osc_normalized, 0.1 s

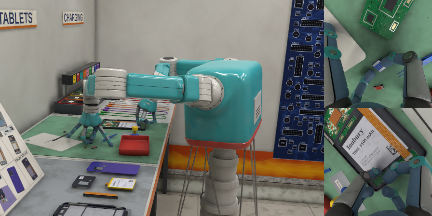R 381 40 820, 35 13 -93, -87 -31 -37, 6, tips 0 0 123, 19 0 91, 0 19 91, -19 0 91. L 468 315 805, 7 1 -100, 9 -100 0, 20, tips 0 17 111, 90 0 114, 0 -17 111, -93 0 111. Base. Camera -283 1464 1303, 35 -90 -25, -93 -38 4

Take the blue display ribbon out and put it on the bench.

[0.000, 0.000, 0.000, 0.000, 0.000, 0.000, 0.87, 0.000, 0.000, 0.000, 0.000, 0.000, 0.000, 0.000, 0.000, 0.000, 0.000, 0.000, 0.000, -0.001, -0.001, 0.006, 0.000, 0.000, 0.000, 0.68, 0.000, 0.000, 0.000, 0.000, 0.000, 0.000, 0.000, 0.000, 0.000, 0.000, 0.000, 0.000, 0.000, 0.000, 0.000]
